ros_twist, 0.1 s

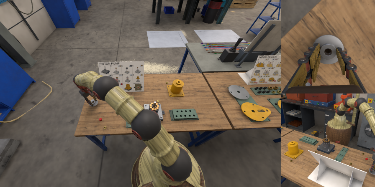R 730 335 891, 0 0 -100, 53 -85 0, 39. Base. Camera 52 168 1733, 56 -25 -79, -40 -92 1

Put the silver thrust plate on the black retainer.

twist: {linear: {x: -0.119, y: -0.183, z: 0.086}, angular: {x: 0.00, y: 0.00, z: 0.00}}
gripper: {position: 0.029}
cmd_vel: {linear: {x: 0.000, y: 0.000}, angular: {z: 0.00}}
